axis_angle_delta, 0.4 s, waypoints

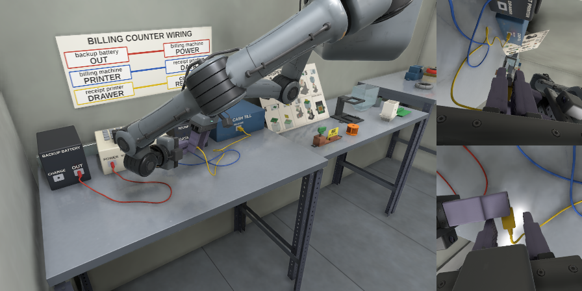R 434 60 132, 31 10 -94, -39 -89 -22, 40. L 467 54 130, -39 -89 -22, -5 -22 98, 12. Base. Camera 250 851 560, 12 -88 -46, -99 -13 -1

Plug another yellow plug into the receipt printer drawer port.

right position: 0.0 0.0 0.0; gripper: 0.0
left position: 0.0 0.0 0.0; gripper: 0.0
base: 0.0 0.0 0.0
